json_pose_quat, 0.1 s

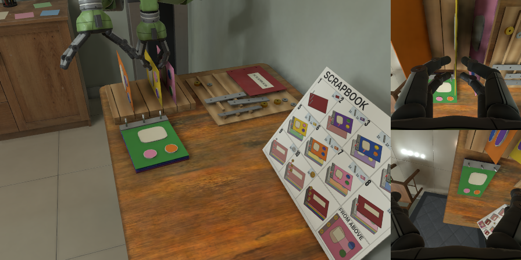R 552 -300 241, 34 0 -94, -23 97 -8, 126, tips 18 -101 127, 18 101 129, -18 102 129, -18 -103 128. L 421 -129 165, -1 0 -100, -3 100 0, 18, tips 18 17 147, 18 -17 147, -18 -17 147, -18 17 147. Base. Camera 1465 -309 654, -77 24 -59, 30 95 0
{"right": {"position": [0.552, -0.300, 0.241], "rotation": [0.171, -0.124, 0.977, -0.022], "gripper": 0.126, "thumb": [0.018, -0.101, 0.127], "index": [0.018, 0.101, 0.129], "middle": [-0.018, 0.102, 0.129], "ring": [-0.018, -0.103, 0.128]}, "left": {"position": [0.421, -0.129, 0.165], "rotation": [0.005, 0.014, -1.000, 0.001], "gripper": 0.018, "thumb": [0.018, 0.017, 0.147], "index": [0.018, -0.017, 0.147], "middle": [-0.018, -0.017, 0.147], "ring": [-0.018, 0.017, 0.147]}, "base": [0.000, 0.000, 0.000]}

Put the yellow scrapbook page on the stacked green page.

{"right": {"index": [0.018, 0.102, 0.128]}, "left": {"gripper": 0.010, "thumb": [0.018, 0.012, 0.147], "index": [0.018, -0.012, 0.147], "middle": [-0.018, -0.012, 0.147], "ring": [-0.018, 0.011, 0.147]}}
